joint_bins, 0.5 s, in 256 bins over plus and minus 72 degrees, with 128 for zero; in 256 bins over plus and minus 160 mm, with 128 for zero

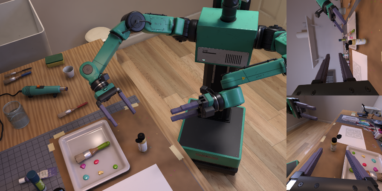R joints -44 131 -1 66 30 68 -110, 580 -316 118, 45 74 -49, 85 -52 0, 79. L joints 115 29 -113 105 155 20 46, 573 -120 178, 57 -82 -1, -1 0 -100, 29. Torso joints 579. Camera 1189 28 934, -65 -27 -72, -30 95 -8

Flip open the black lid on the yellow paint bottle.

130 127 127 128 127 129 129 250 128 128 128 128 128 128 128 93 128
